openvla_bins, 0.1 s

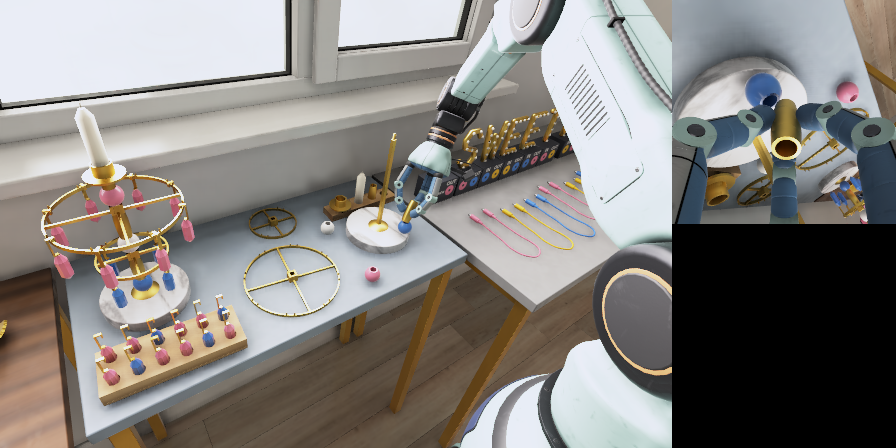R 165 -34 848, -37 91 19, -47 -1 -88, 16, tips 0 -16 147, 15 9 147, -13 8 147. Base. Camera 574, 7 -78 -62

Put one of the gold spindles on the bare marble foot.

129 125 127 128 128 128 32 128 126 127 130 129 128 126 129 128 128 128 128
